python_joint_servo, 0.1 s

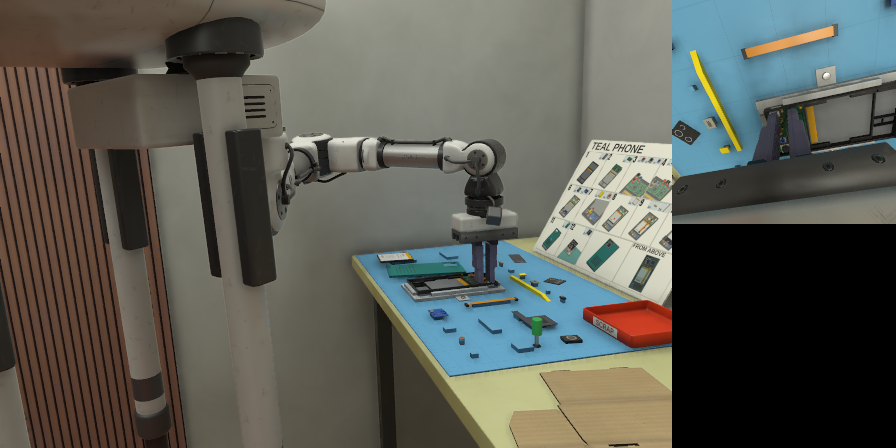R joints -36 96 90 116 -95 -88 46, 648 -168 29, 0 0 -100, -80 60 0, 11. Torso joints 599. Base. Camera -228 -652 346, 69 69 -20, 70 -72 -6
arm.servo_j([-0.625, 1.670, 1.563, 2.023, -1.662, -1.533, 0.811])
arm.gripper.move(0.011)
torso.move(0.599)
base.move(0.000, 0.000, 0.000)

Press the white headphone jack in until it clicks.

arm.servo_j([-0.624, 1.669, 1.564, 2.024, -1.661, -1.533, 0.810])
